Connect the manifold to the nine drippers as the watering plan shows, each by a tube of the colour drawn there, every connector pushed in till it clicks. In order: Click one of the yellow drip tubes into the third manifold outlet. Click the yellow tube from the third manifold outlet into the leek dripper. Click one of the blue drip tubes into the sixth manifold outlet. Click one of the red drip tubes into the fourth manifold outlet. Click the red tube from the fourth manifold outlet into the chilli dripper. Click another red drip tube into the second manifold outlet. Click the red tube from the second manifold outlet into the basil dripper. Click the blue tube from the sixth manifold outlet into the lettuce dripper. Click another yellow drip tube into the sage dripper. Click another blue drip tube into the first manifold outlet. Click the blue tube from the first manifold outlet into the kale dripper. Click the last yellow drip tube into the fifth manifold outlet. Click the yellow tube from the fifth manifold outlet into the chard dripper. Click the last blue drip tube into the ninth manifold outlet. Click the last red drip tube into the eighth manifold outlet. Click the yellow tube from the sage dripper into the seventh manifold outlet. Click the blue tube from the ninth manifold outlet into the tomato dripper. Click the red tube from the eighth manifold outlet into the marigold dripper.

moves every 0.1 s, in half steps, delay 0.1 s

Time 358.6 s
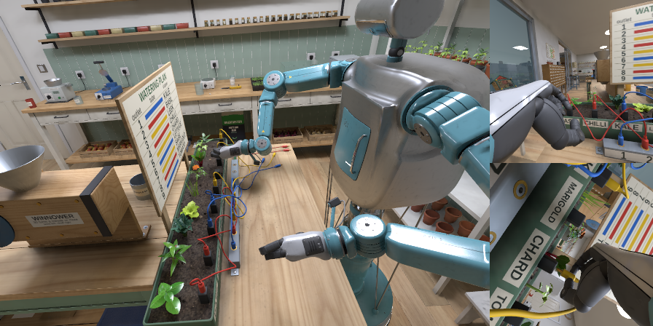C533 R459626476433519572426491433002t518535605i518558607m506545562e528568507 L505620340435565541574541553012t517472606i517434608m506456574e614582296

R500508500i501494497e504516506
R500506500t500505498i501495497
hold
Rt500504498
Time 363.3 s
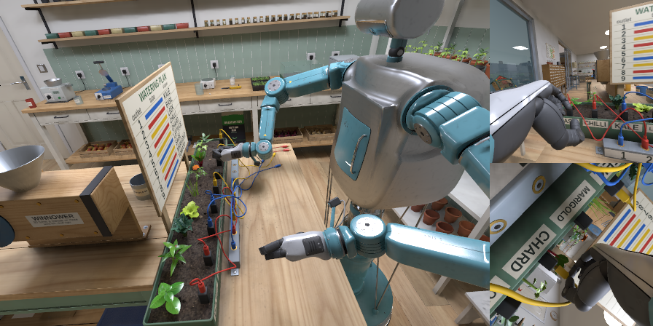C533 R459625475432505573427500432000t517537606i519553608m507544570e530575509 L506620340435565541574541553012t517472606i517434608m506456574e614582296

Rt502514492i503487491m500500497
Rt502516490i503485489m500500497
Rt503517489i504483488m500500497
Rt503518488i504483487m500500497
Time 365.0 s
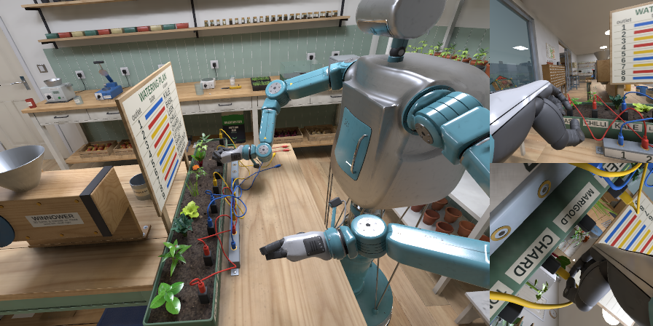C533 R459627475432503573427498432000t515538606i519553609m507545563e530578507 L506620340435564541574541553012t517472606i517434608m506456574e614582296

R502506500
R502498500
R502494500
R500494500
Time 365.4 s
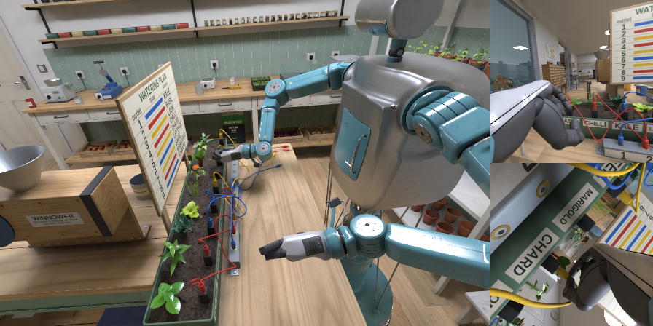C533 R459627475432505573427499432000t516538607i519553609m507545563e530577508 L505620340435565541574541553012t517472606i517434608m506456574e614582296

hold
hold
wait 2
R500492498
hold
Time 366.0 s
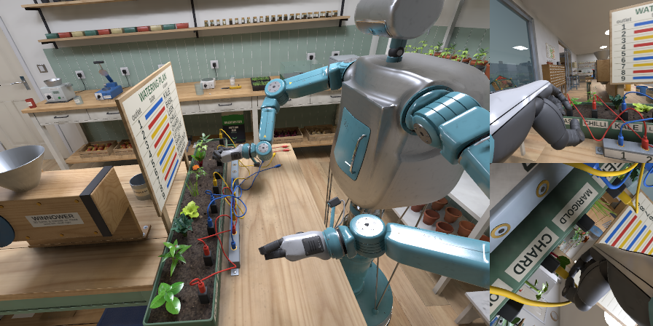C533 R459627475432505573427500432000t518538607i519552609m507545563e530576508 L505620340435565541574541553012t517472606i517434608m506456574e614582296

R498492500
hold
hold
R502498500500500500500
hold
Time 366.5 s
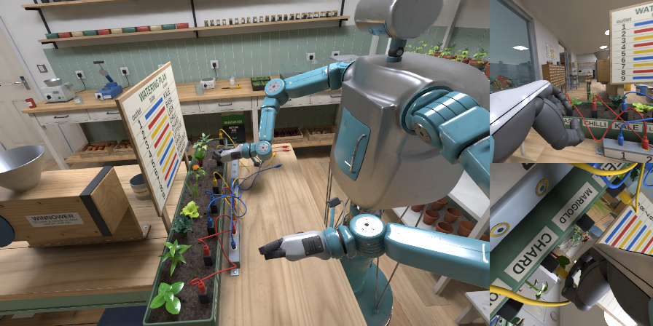C533 R459626475432505573427500432000t518538607i519552609m507545563e530576508 L505620340435565541574541553012t517472606i517434608m506456574e614582296

hold
hold
R500500500500500500500
hold
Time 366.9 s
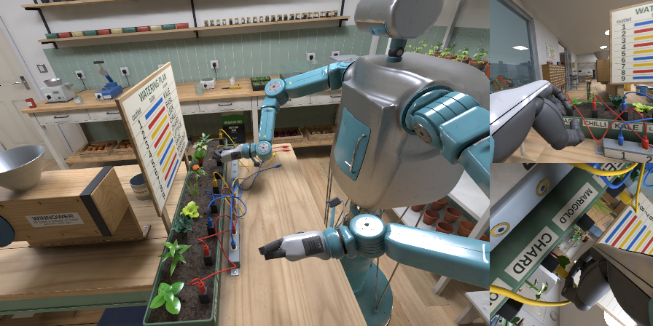C533 R459626475432505573427500432000t518538607i519552609m507545563e530576508 L505620340435565541574541553012t517472606i517434608m506456574e614582296

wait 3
Rt503520486i505481484
Rt501512492i502490491m500499504
Rt500500498i500503497m499500506
Rt500495500i499509499m500498509
Rt500494501i499509500m500499508
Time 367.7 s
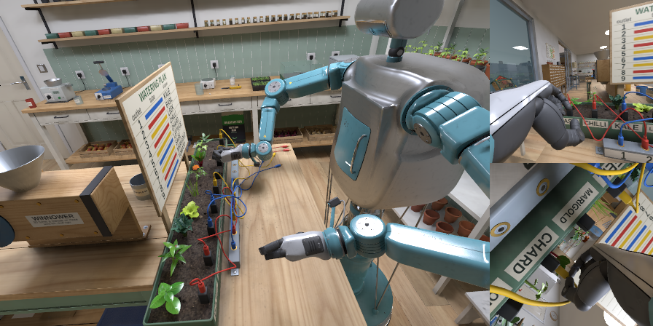C533 R459626475432504573427500432000t518538606i520554608m507544567e530576508 L505620340435565541574541553012t517472606i517434608m506456574e614582296

Ri499506501m500499504
R502502500t500497500m500501502
hold
R508498496t499493500i499504500
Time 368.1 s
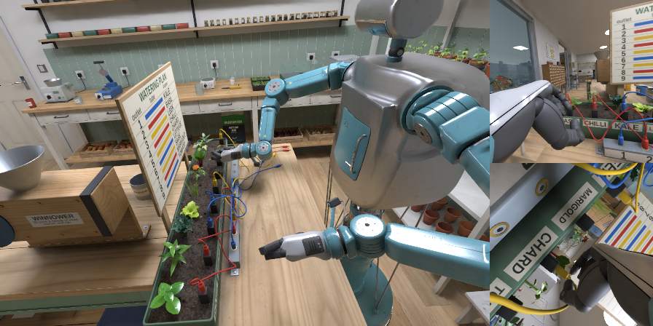C533 R459626475432505573427500432005t518532606i518562608m507543574e530576508 L505620340435565541574541553012t517472606i517434608m506456574e614582296

R519492485t499493500
R533488481506496492500t499493500
R549490486521488479500
R558494498533482467500t500499500
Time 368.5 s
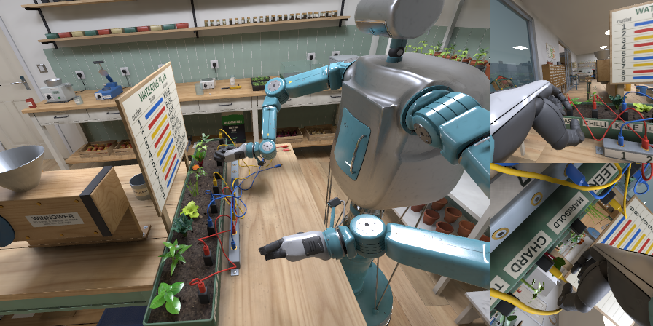C533 R464625472430505571429506430015t517525606i517566608m507544574e530575509 L505620340435565541574541553012t517472606i517434608m506456574e614582296

R562498508540478457500t500503500e510460548
R559502516542478451500t501504500i500499500
R557504522542480447500t500504499i501495498m500500499
R553506526540484443500t500501500i500499500m499500500e513456538
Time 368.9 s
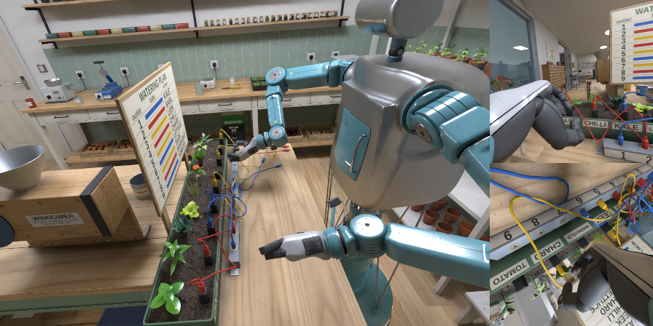C533 R478625474421511560453552429011t517528606i518564607m507544574e532564520 L506620340435565541574541553012t517472606i517434608m506456574e614582296

R549508528536486439500t500503499i500497499e515460537
R545510530532488437500t500500501i499502501e509452522
R543510532528490437500e506444512
R541512531524492433500
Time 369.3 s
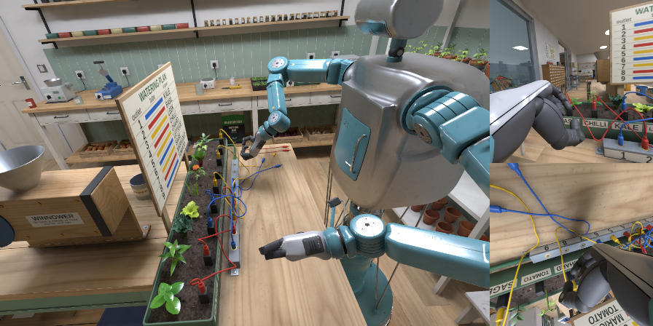C533 R487627479423529558485579441009t517529606i518564608m506544574e534557525 L505620340435565541574541553012t517472606i517434608m506456574e614582296

R537514533521494431500i500501500
R535516533515494430500
R535518533509494430500
R533520535503494428500
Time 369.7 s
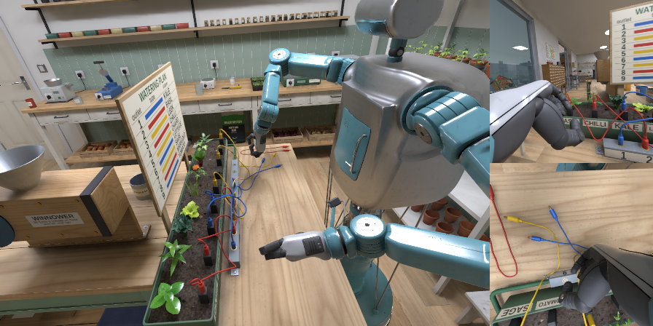C533 R497632487444558559535581453011t517529607i518565608m506544574e535548525 L505620340435565541574541553012t517472606i517434608m506456574e614582296

R531524535499492430500
R529530535493488430500
R529534535486486431500
R527538535482484433500
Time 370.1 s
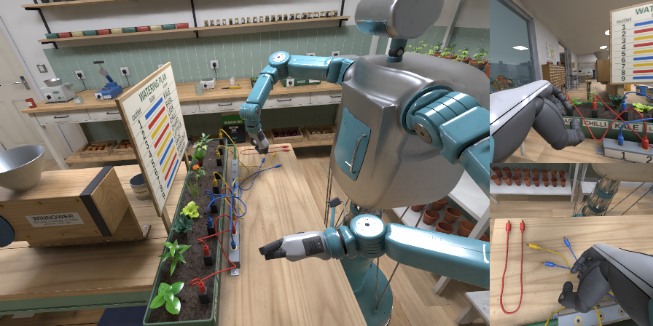C533 R504638494472580554570555454011t517529607i518565608m506544574e535552526 L505620340435565541574541553012t517472606i517434608m506456574e614582296

R523544535478480437500
R519550531476476443500
R515554527476476451500
R509550520479480461500
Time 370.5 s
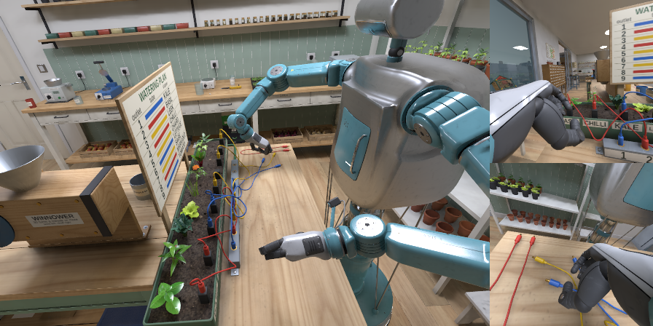C533 R510648500505593537592511461011t517529607i518565608m506544574e534564522 L505620340435565541574541553012t517472606i517434608m506456574e614582296

R506542512485486475500e490544458
R502530506490490488500
R500514502
hold
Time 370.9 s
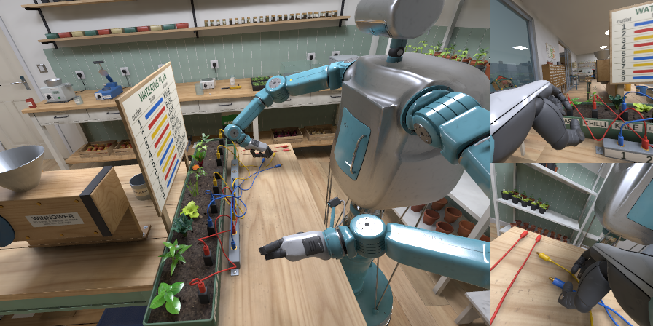C533 R512656502518594528595491470011t517529607i518565608m506544574e532574514 L505620340435565541574541553012t517472606i517434608m506456574e614582296

hold
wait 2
R498504502
hold
hold
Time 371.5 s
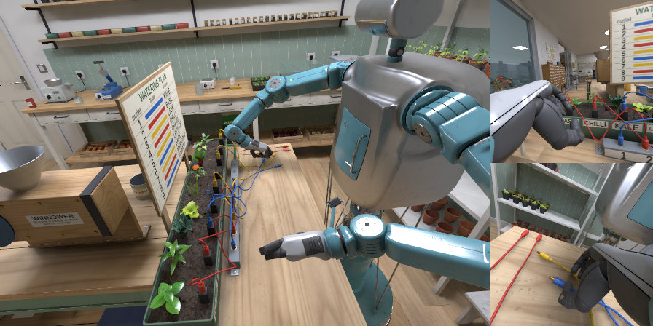C533 R512656502517594529595492470011t517529607i518565608m506544574e532575514 L505620340435565541574541553012t517472606i517434608m506456574e614582296

hold
R504506504
R506514506
R506526506500498500500
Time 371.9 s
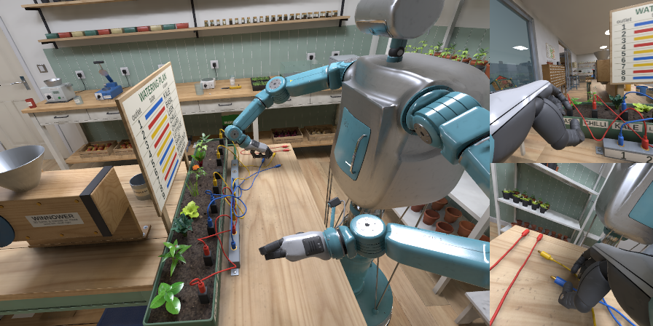C533 R512658503517594529595492470011t517529607i518565608m506544574e532576514 L505620340435565541574541553012t517472606i517434608m506456574e614582296

R502532504
R500530502500498500500
R500522500
hold
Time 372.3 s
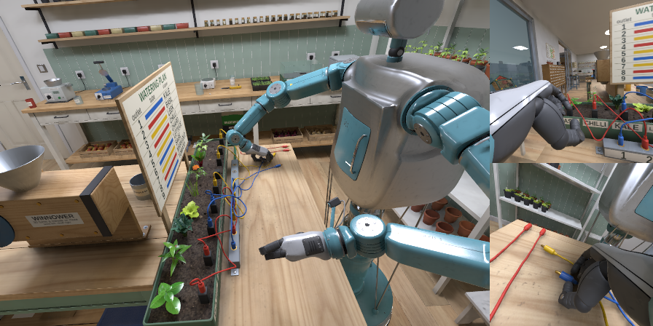C533 R513664504517594529595492471011t517529607i518565608m506544574e532580511 L505620340435565541574541553012t517472606i517434608m506456574e614582296

R500504500t500503500i500497500
Rt500505500i501495500
R502504502i501495500
Ri501495500
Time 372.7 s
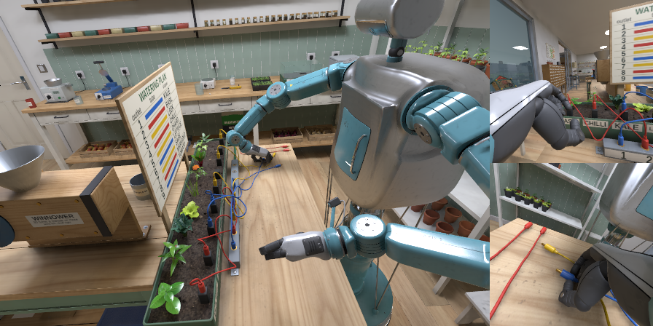C533 R512664504517594529596492472006t518532606i518562608m506544574e532581511 L505620340435565541574541553012t517472606i517434608m506456574e614582296

Ri500495500
Rt500498501i500499500
Rt500504498i501494496m501500499
Rt501512494i502487492m501500497
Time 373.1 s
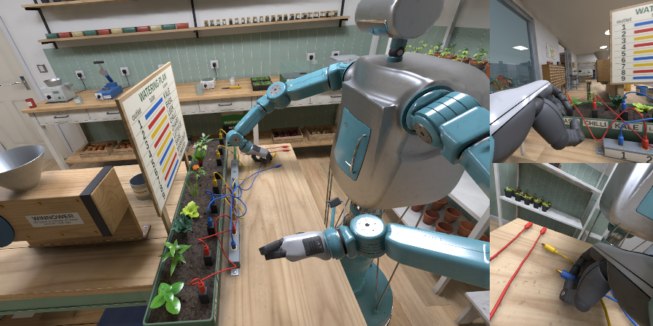C533 R513664504517594529596492472003t518533606i519559608m506544574e532581511 L506620340435565541574541553012t517472606i517434608m506456574e614582296

Rt502517491i503484489
R500498500t502519489i504483488m500500497
R500482500500502502500t502521487i504481486m500500497
R496462500498506506500t502520489i504481488m500500497
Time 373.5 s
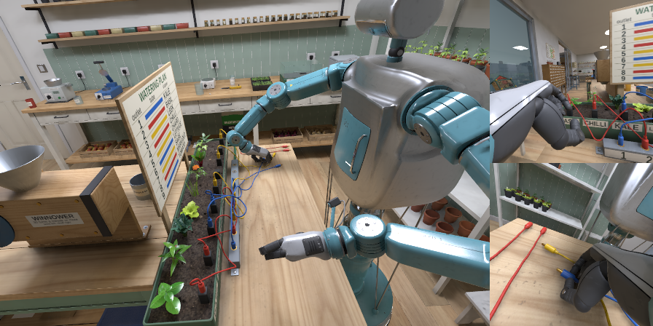C533 R513664504517594529596492471000t518535605i519557607m507544570e532581511 L505620340435565541574541553012t517472606i517434608m506456574e614582296

R490450498489516520500t501515492i503484491m500500497
R486444495481526531500t501511494i502487493m500500497e529434591
R480442495475534541500t502514492i503485491m500500497e550434604
R474446491472540549500t502517490i503483489m500500497e564448602
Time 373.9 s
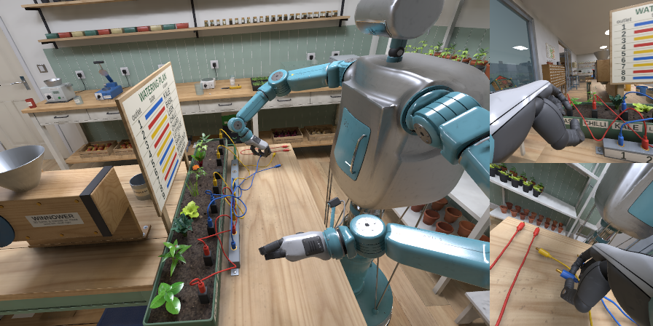C533 R510653503503598519591505459001t518535606i520557608m507544567e536570524 L505620340435565541574541553012t517472606i517434608m506456574e614582296

R470454489470542551500t503519488i503481487m500500497e573464593
R468462487468540551500t503521486i505479486m500501498e575478579
R467470485468540551500t503523484i505478484
R465476483470542551500m500501499
